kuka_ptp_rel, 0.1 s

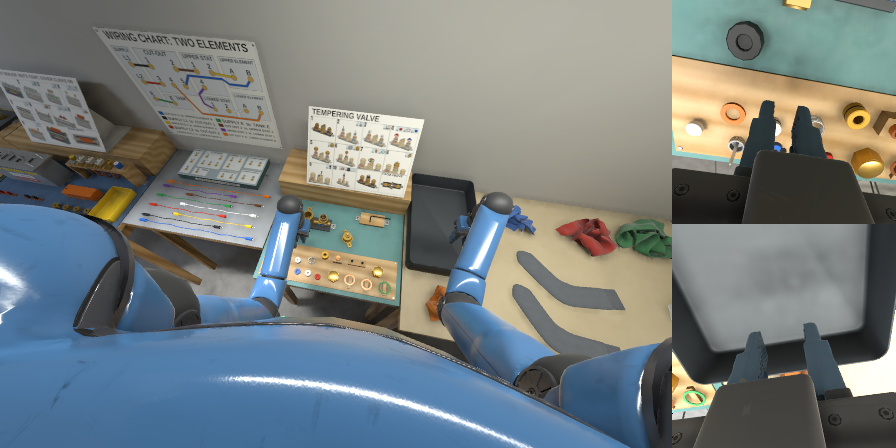R joints 18 20 87 0 -107 -18, 530 -361 142, 0 0 -100, 0 -100 0, 36. L joints 1 3 101 0 -103 -1, 452 223 89, 0 0 -100, 0 -100 0, 19. Torso joints 758. Base. Head 11 60. Camera 96 12 882, 49 9 -87, 19 -98 0

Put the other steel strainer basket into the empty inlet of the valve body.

L: PTP_REL {A1 1.88, A2 -3.03, A3 2.78, A4 0.00, A5 0.25, A6 -1.88}
